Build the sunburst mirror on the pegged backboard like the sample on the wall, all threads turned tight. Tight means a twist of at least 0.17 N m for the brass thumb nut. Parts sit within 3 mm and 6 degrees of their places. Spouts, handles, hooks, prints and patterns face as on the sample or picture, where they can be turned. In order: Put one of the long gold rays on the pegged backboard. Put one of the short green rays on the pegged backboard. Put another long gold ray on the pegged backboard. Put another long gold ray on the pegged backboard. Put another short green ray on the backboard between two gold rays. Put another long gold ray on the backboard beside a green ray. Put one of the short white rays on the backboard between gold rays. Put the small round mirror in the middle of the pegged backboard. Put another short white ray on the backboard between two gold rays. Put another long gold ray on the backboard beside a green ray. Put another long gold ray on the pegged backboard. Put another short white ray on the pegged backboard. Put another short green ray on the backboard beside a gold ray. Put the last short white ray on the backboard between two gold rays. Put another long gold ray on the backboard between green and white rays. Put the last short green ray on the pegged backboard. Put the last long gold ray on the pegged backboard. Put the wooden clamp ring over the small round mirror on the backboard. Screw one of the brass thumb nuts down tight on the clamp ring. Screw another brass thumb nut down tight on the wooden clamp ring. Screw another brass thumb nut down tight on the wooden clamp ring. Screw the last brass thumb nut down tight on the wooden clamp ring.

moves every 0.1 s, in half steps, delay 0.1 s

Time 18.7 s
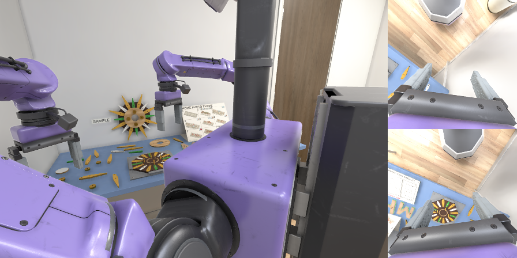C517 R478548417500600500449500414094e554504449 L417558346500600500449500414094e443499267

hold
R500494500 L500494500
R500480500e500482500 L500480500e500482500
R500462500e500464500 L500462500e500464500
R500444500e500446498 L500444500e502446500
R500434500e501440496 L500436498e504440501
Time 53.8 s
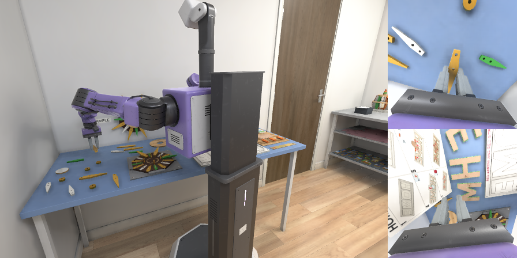C517 R500567545500600500540500408021e583513551 L351605500500600500418500443021e394525433

hold
hold
L502484498500496500500
L509470496500488500500
L539466482500476500500
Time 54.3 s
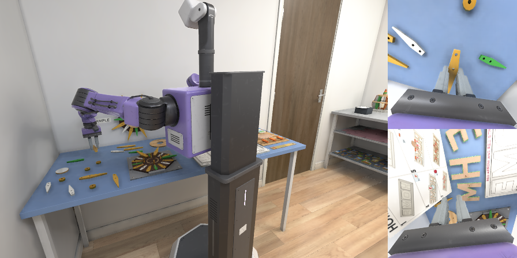C517 R500567545500600500540500408021e583513551 L351603500500600500419500441021e394523432

L574472466500466500500
L604486450500458500500e493444414
L618492443500454500500e497448413
L625498440500452498500e502456418
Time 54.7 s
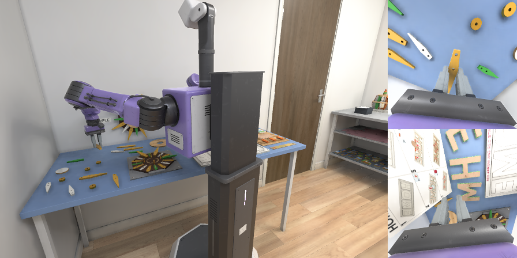C517 R500567545500600500540500408021e583513551 L362599495499600500431500428021e393515420

L626500441498450498500e506458428
L626500441498450498500e509462434
L627500439498450498500e512466441
L627500439498450498500e514466448
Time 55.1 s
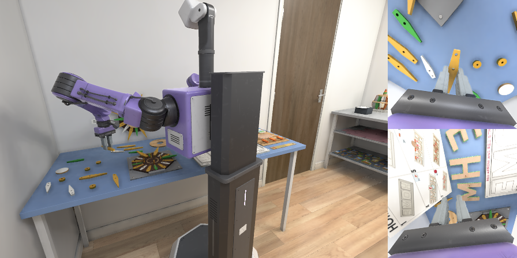C517 R500567545500600500540500408021e583513551 L382599485499600500453500412021e394508409

L627500439500450498500e517468455
L626500441498450498500e517468463
L624502442498452500500e517468471
L613514448498456500500
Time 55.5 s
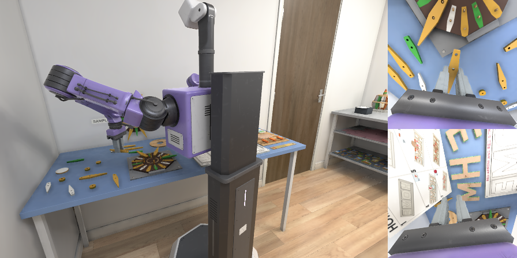C517 R500567545500600500540500408021e583513551 L402599476500600500479500402021e397503402

L592526456500460500500
L560536471500472498500
L530536484
L510528494
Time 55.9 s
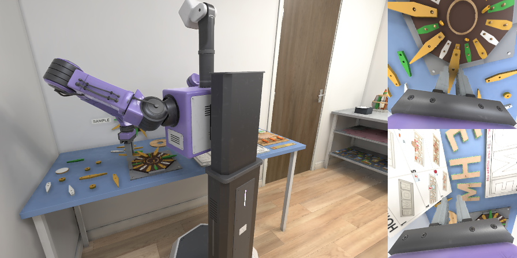C517 R500567545500600500540500408021e583513551 L416603469500600500499500400021e398500403

L502516500
L500508500
hold
hold
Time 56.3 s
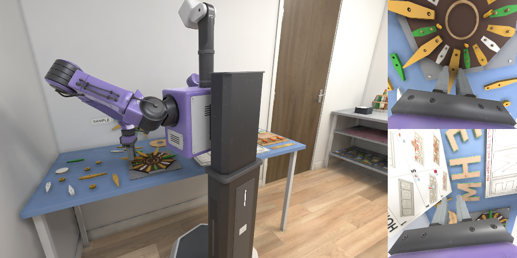C517 R500567545500600500540500408021e583513551 L417606469500600500501500400021e397501404

hold
L500504500
L500506502
L500510502
L500512500e496508507
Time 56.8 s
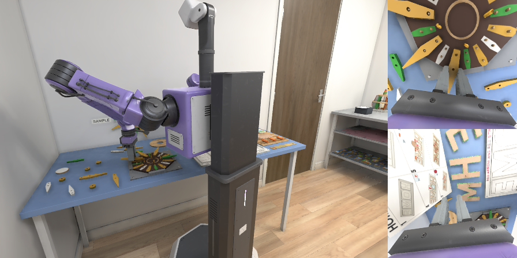C517 R500567545500600500540500408021e583513551 L417607469500600500500500400021e397501405

L500514500e494510507
L500514498e496510507
L500510500e497506505
Le499504504
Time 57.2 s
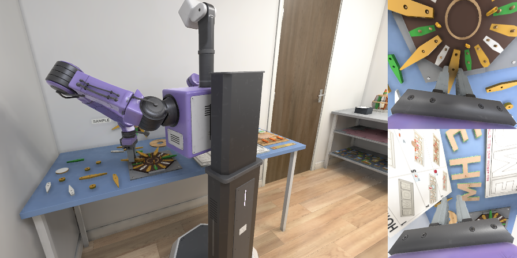C517 R500567545500600500540500408021e583513551 L417609469500600500500500400021e397502406

hold
hold
L500502500500500500510
L500502500500500500506
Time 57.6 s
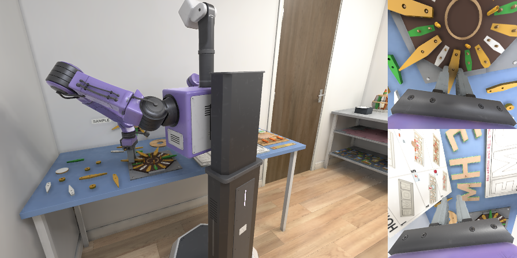C517 R500567545500600500540500408021e583513551 L417610469500600500500500400029e396502406

L500498500
L500482500
L496466501
L475448502500496500500e510488463
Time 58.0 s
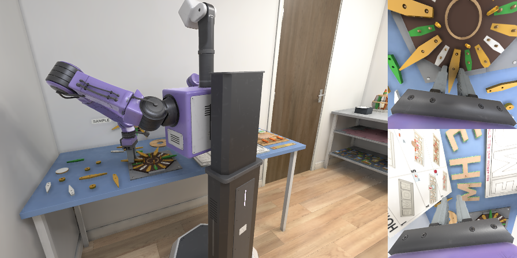C517 R500567545500600500540500408021e583513551 L417608469500600500500500400027e397502405

L443440505500492502500e508492455
L408452509500486500500e504506458
L380472511500484500500e498514475
R500500500 L366492512500482500500e492522490
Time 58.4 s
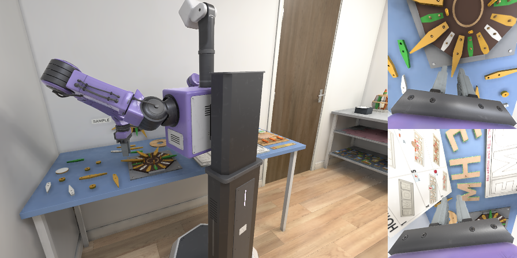C517 R500567545500600500540500408021e583513551 L405600470500600500506500400027e398502398

L359498515500482500500e489522504
L357500514500482502500e487522513
L357500514500482502500e486522524
R500500500 L357500514500482502500e486522534
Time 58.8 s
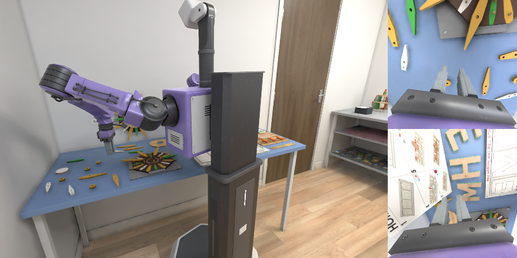C517 R500567545500600500540500408021e583513551 L382599472501600500516500401027e396505399

L357500514500482502500e486524542
L357500514500482502500
L357500514500482502500
L357500514502482500500
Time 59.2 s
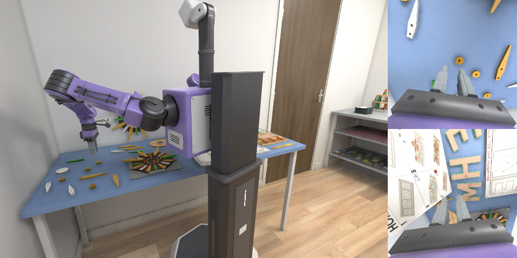C517 R500567545500600500540500408021e583513551 L356599475501600499528499404027e394509407

L359502517502482502500
L365508516502482502500
L378518515500484502500
L413530511500488502500
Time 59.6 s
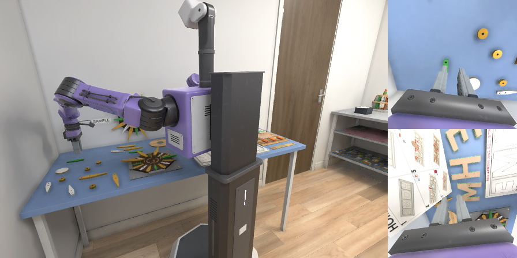C517 R500567545500600500540500408021e583513551 L337600477501600500536500407027e392517421

L453536508
L485532505
L498520502
hold
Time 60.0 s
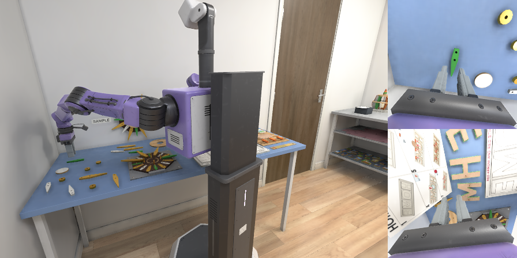C517 R500567545500600500540500408021e583513551 L331605478500600500539500408027e392524427

hold
hold
hold
L500500500
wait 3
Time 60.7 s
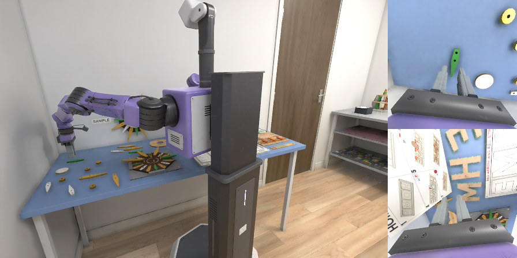C517 R500567545500600500540500408021e583513551 L331606478500600500539500408027e392524427

L500510498
L501520494500498500500
L501532494
L501536496
L500534498
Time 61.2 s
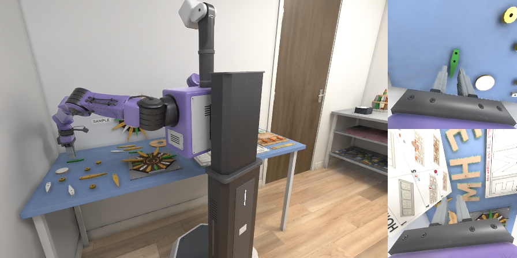C517 R500567545500600500540500408021e583513551 L331610477500600500540500408027e392526427

L500526500
L500516500
hold
hold
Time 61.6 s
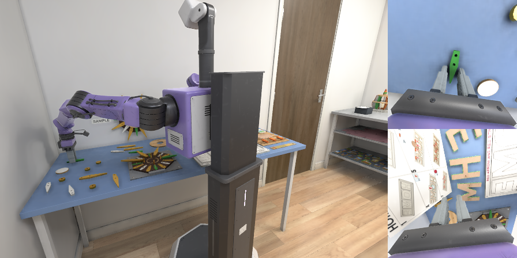C517 R500567545500600500540500408021e583513551 L331613477500600500539500408027e392528428

hold
L500500500500500500473
hold
hold
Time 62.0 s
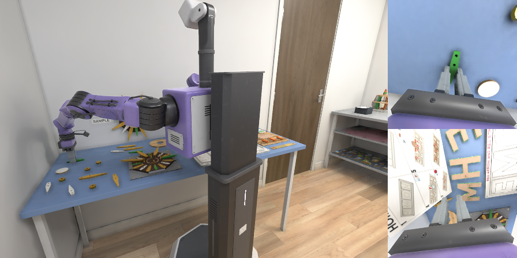C517 R500567545500600500540500408021e583513551 L331613477500600500540500408015e392528428

hold
L500490500e497500493
L500474500
L500458498
L500448500
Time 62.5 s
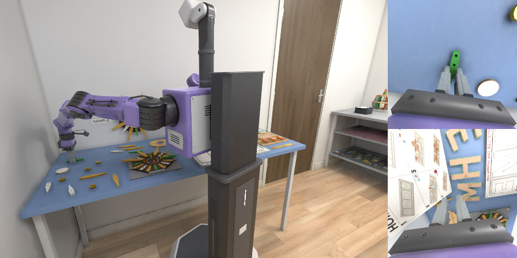C517 R500567545500600500540500408021e583513551 L331611477500600500539500408015e392527427

L500454498
L500470500
hold
hold
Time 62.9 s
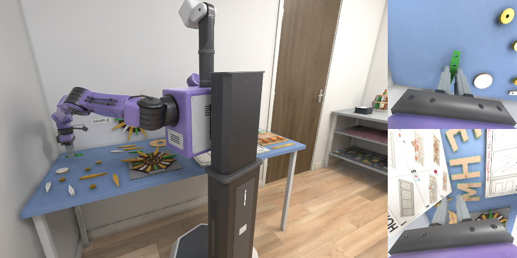C517 R500567545500600500540500408021e583513551 L331605477500600500540500408015e392523425

hold
L504484501500506500500
L512470503500514500500
L539466507500528500500
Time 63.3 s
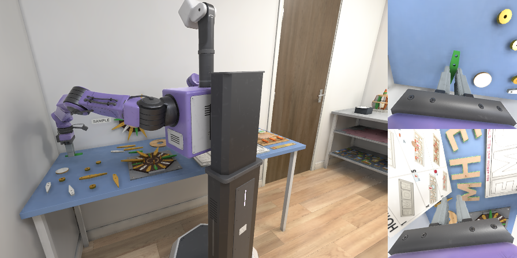C517 R500567545500600500540500408021e583513551 L331603477500600500537500407015e392522425

L573474511500538500500
L601486515500546500500e503452441
L613494516500548498500e503464443
L617498517500550498500
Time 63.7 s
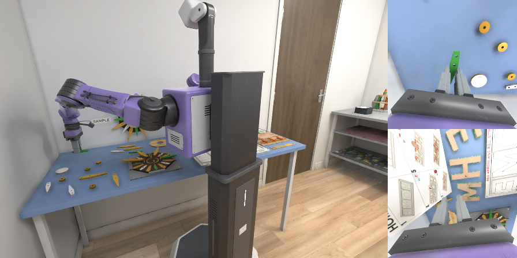C517 R500567545500600500540500408021e583513551 L347600479499600500512500401015e392514417

L619498517500550498500
L619498519500550498500
L619498519500550500500
L619500519498550500500e506484485
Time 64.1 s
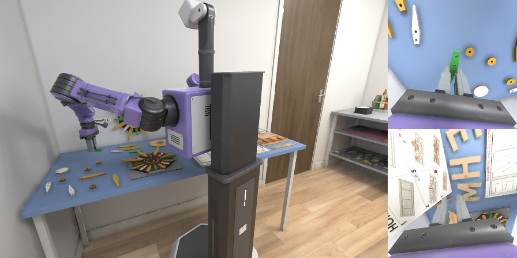C517 R500567545500600500540500408021e583513551 L364599482500600500487500401015e393510411

L619502517498550500500
L619502517498550498500
L619500517500548498500
L619498519500548498500e504488509
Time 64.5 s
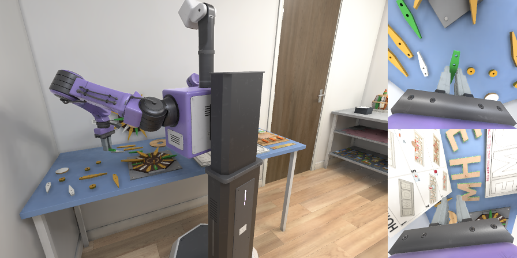C517 R500567545500600500540500408021e583513551 L385599485500600500457500410015e394507411

L619500517500550498500e505490515
L617500519500550500500e505492524
L617500517500550500500e507488530
L617500519500548500500e508488537
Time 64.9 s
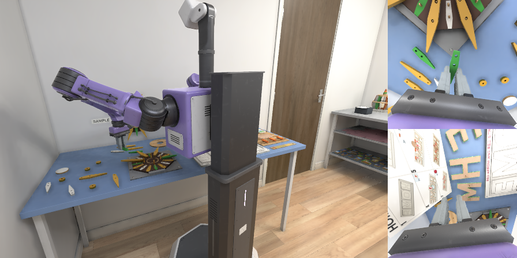C517 R500567545500600500540500408021e583513551 L402599488499600500437500423015e395506414

L617500517500550498500e511488543
L619500517500550498500e511488550
L615502516500550498500e514490555
L607512516500548498500e513498558
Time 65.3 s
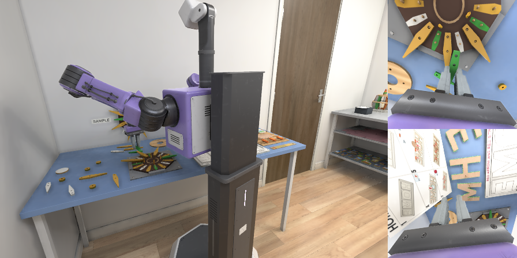C517 R500567545500600500540500408021e583513551 L423599491500600500416500446015e397503422

L591526513500542498500e511506558
L561534510500530500500e506514546
L532538505
L510528502
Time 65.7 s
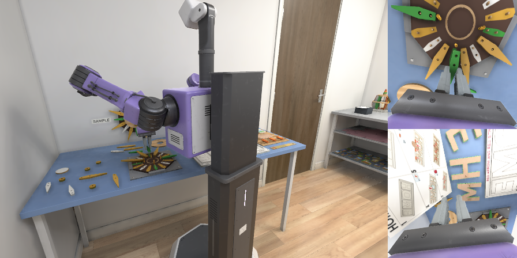C517 R500567545500600500540500408021e583513551 L433604493500600500408500461015e399505430

hold
L500506500
hold
hold
L498504500
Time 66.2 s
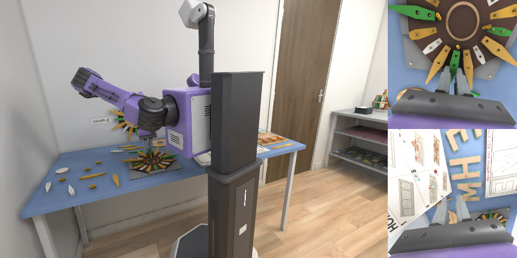C517 R500567545500600500540500408021e583513551 L433606493500600500408500461015e399506431

L498508498
L498512498
L500514500
L500514500
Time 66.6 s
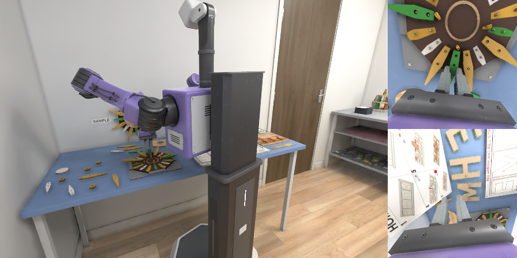C517 R500567545500600500540500408021e583513551 L433608492500600500408500461015e399506432

L500514500
L500510500
hold
hold
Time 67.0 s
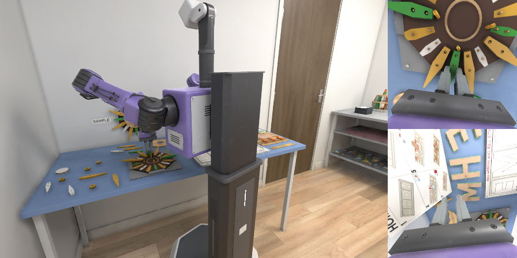C517 R500567545500600500540500408021e583513551 L433609492500600500408500461015e399507432

L500504500500500500510
L500504500500500500506
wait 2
L498498500
L498484500
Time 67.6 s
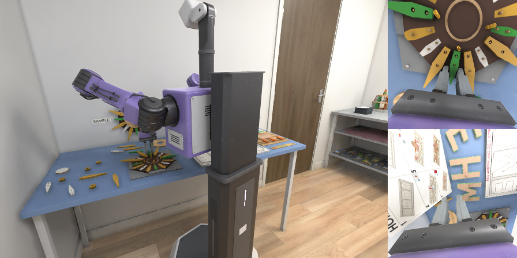C517 R500567545500600500540500408021e583513551 L433610492500600500408500461021e399507433

L498468500500502500500
L495454503500514500500
L492450506500526500500e496490474
L483456512500538500500
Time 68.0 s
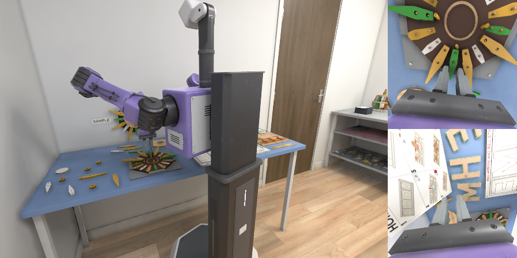C517 R500567545500600500540500408021e583513551 L432604493500600500406500466021e399505430

L475468519500544500511
L467482525500548500500
L465492527500550500500
L465498529500550500500
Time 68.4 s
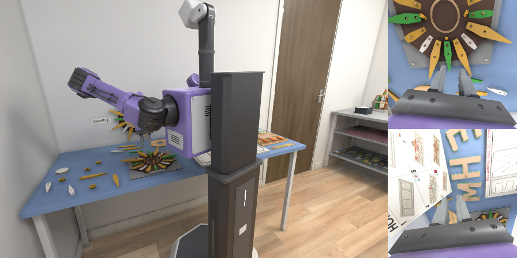C517 R500567545500600500540500408021e583513551 L428600496500600500400500491032e397506428

L465500527500550500500e489528502
L463500526500548500500
L463500526500548500500
L463500528500548500500
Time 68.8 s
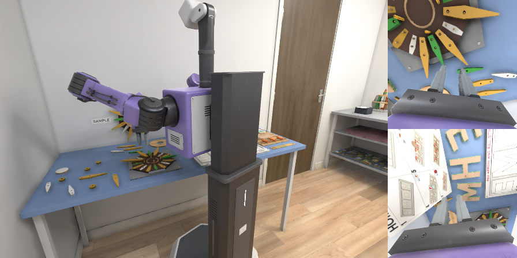C517 R500567545500600500540500408021e583513551 L422600501500600500402500519032e396511429

L465500529500550500500
L465500529500550500500
L465500527502550500500e494524507
L463500526502548500500e494526507
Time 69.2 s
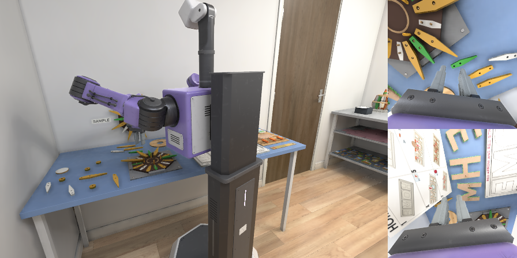C517 R500567545500600500540500408021e583513551 L416600506500600500412501548032e395514430

L463500526502548500500e494526507
L463500528500548500500e497524512
L465498529500550500500
L465500529500550502500
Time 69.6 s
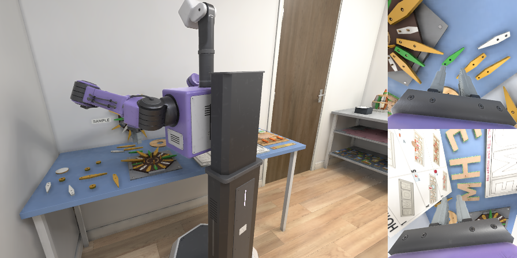C517 R500567545500600500540500408021e583513551 L410600510501600500426501568032e395518432

L465500527502550500500
L463500526502550500500
L465502527502548500500
L467508525500548500500e502526517
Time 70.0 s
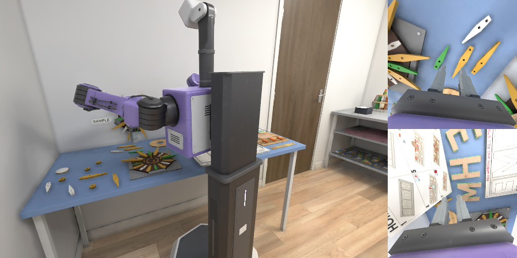C517 R500567545500600500540500408021e583513551 L404600515500600500451500587032e395521434

L472520522500546502500e502530517
L480528516500536500500e501530513
L488534508502522500500e500526510
L495528503502510500500
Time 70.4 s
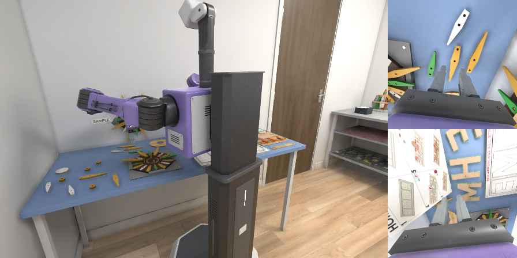C517 R500567545500600500540500408021e583513551 L401603517500600500468501595032e395525437

hold
L500508500
hold
hold
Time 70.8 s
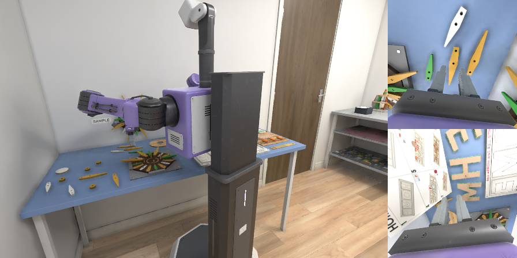C517 R500567545500600500540500408021e583513551 L401606517500600500469500595032e395526437

hold
L498510500500498500500
L498520500
L498532500
L498536502500498500500
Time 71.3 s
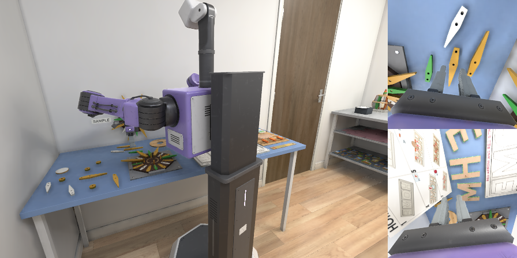C517 R500567545500600500540500408021e583513551 L400608517500600500469500595032e395528438

L498532502
L500526500
hold
L500508498
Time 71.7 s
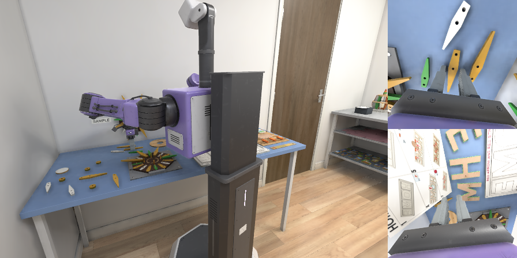C517 R500567545500600500540500408021e583513551 L400613517500600500468500595032e396529439

L500502500
hold
hold
L500500500500500500468
hold
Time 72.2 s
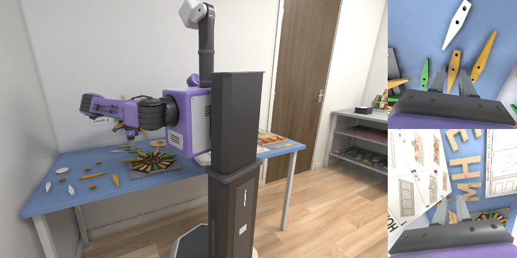C517 R500567545500600500540500408021e583513551 L400613517500600500468500595032e396530439

hold
hold
L500490500
L500474500
L500458500e498482491
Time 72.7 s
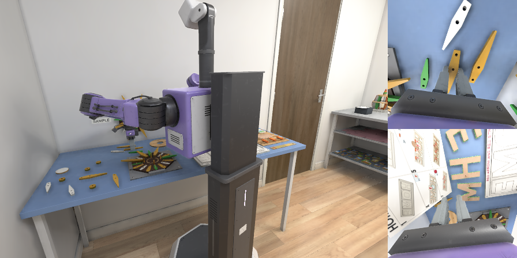C517 R500567545500600500540500408021e583513551 L400613517500600500468500595021e396529438

L500448500e498480491
L500456498e497488493
L500470500e499490496
hold
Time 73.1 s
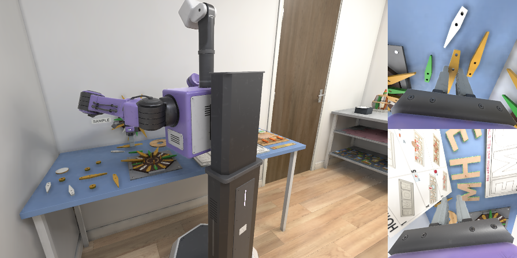C517 R500567545500600500540500408021e583513551 L400605517500600500468500595021e395526437

hold
hold
L502484498500498500500
L512468494500494500500
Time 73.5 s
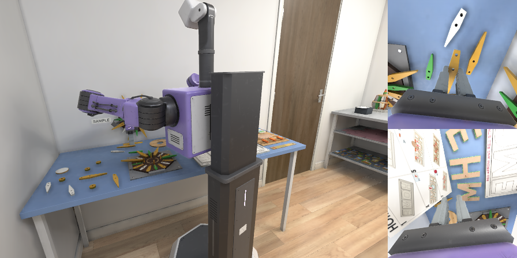C517 R500567545500600500540500408021e583513551 L400604517500600500468500595021e395526437

L544464477500486500500
L581474461500480500500
L613488444498474500500e496468472
L627496437498472500500e499472479
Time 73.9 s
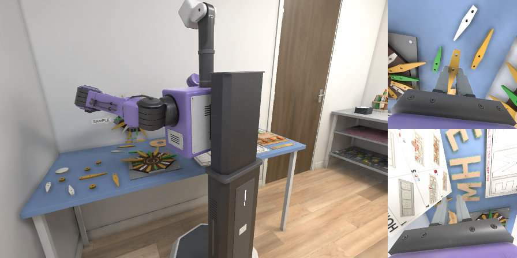C517 R500567545500600500540500408021e583513551 L410600513500600501459499591021e395520434

L634500434498472500500e501474486
L634500434498472500500e505470495
L634500434498472498500
L637500433498472498500
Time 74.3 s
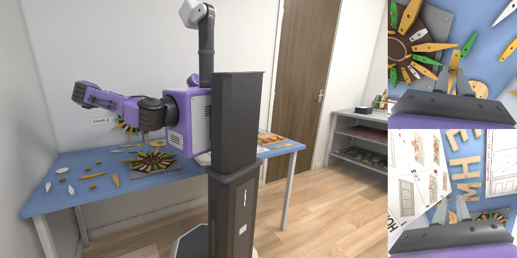C517 R500567545500600500540500408021e583513551 L431600502499600500445499584021e396516432

L637500433498472498500e520464527
L634502434500472500500e524466536
L620512441500474500500
L601526452500478500500
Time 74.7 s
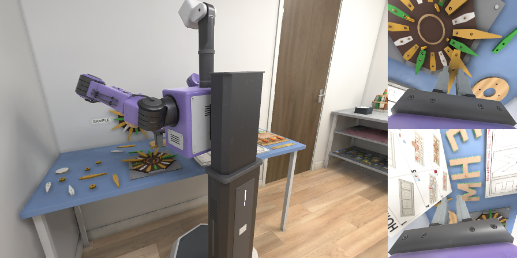C517 R500567545500600500540500408021e583513551 L453600492499600500433499574021e399510437

L565536468498484498500
L535540483
L512530494
L503520497
